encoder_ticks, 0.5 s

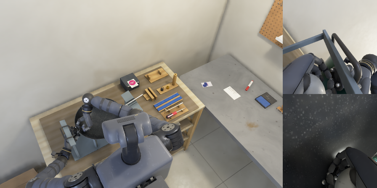R joints 55 -1 -50 56 77 -98 162, 528 111 169, -4 86 -51, -64 -41 -65, 0, tips 17 36 105, 19 55 107, 7 44 68, -10 41 60, -21 40 55. L joints 44 39 -95 68 53 61 112, 534 110 165, 0 -93 37, -100 1 1, 0, tips 18 -37 107, 19 -55 108, 7 -44 68, -10 -41 60, -22 -41 55. Torso joints 775. Base. Camera -295 183 1478, 52 -34 -78, -52 -85 2
2679,2033,1479,2686,2920,938,3894,0,17,36,105,19,55,107,7,44,68,-10,41,60,-21,40,55,2546,2492,964,2822,2647,2744,3319,0,18,-37,107,19,-55,108,7,-44,68,-10,-41,60,-22,-41,55,775,0,0,2048

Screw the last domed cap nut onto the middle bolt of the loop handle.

2667,2097,1401,2859,2824,1020,3809,0,17,34,105,19,56,107,7,44,68,-10,41,60,-21,40,55,2547,2494,964,2828,2648,2741,3316,0,19,-40,106,19,-53,107,7,-44,68,-10,-41,61,-21,-40,55,774,0,0,2048
